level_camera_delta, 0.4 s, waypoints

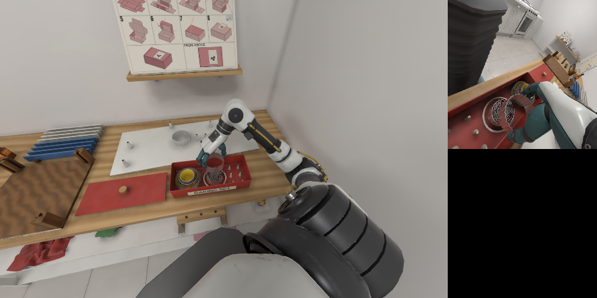R -33 490 372, 0 100 1, -84 0 -55, 76, tips 15 1 125, 24 92 125, 6 92 125, -10 42 56, -22 42 51. Base. Camera 608, 1 75 66, 100 -2 0

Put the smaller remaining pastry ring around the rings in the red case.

R506524483499489500486t501516501i499493501m500491499r500500500l500500500 B500500500
